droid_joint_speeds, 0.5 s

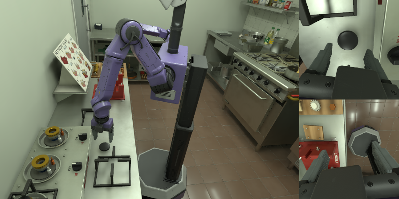R joints 155 84 42 124 60 125 -125, 386 -350 247, 0 1 -100, -87 -50 -1, 94. L joints 153 12 -33 133 22 -22 48, 309 421 71, 0 0 -100, 100 4 0, 70. Torso joints 794. Base. Camera 8 1049 771, 11 -83 -55, -98 -19 9

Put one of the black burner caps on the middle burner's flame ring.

[0.00, 0.00, 0.00, 0.00, 0.00, 0.00, 0.00, 0.00, -0.09, 0.08, 0.03, -0.02, 0.01, 0.11, -0.02, 0.25, 0.000, 0.000, 0.000, 0.000]
